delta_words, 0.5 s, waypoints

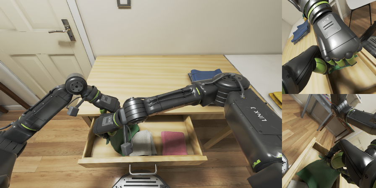R -144 482 190, -13 99 7, -99 -13 -1, 0, tips 14 34 124, 22 46 124, 7 48 125, -13 47 122, -28 49 109. L -130 481 265, -5 100 -8, -100 -5 0, 0, tips 16 -35 124, 21 -50 126, 2 -48 125, -13 -47 122, -28 -49 109. Base. Head 0 49. Camera 1346, 0 75 66, 100 0 0

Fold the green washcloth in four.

R left 7 down 2 near 2 tipright 1t505534484i496482490m499490494r500501500l500500500 L left 7 down 2 near 1 tipright 1t504462481i498523489m503509495l500500500 B500500500 E499500
